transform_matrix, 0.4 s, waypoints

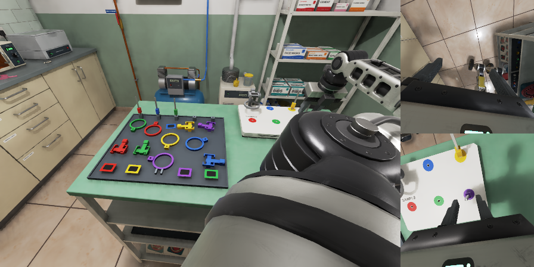R 52 -749 953, 16 -27 -95, -87 -49 -1, 40. L 420 358 1069, 0 0 -100, 0 -100 0, 110. Base. Head -55 40. Camera 89 -70 1285, 44 -63 -64, -82 -57 0
right matrix: 0.462 -0.873 0.158 0.052 -0.830 -0.488 -0.272 -0.749 0.314 -0.006 -0.949 0.953; gripper: 0.040
left matrix: 1.000 0.000 0.001 0.420 0.000 -1.000 -0.001 0.358 0.001 0.001 -1.000 1.069; gripper: 0.110
base: 0.000 0.000 0.000
head: -0.959 0.695

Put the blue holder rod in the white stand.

right matrix: 0.462 -0.873 0.158 0.092 -0.830 -0.488 -0.269 -0.723 0.312 -0.006 -0.950 1.010
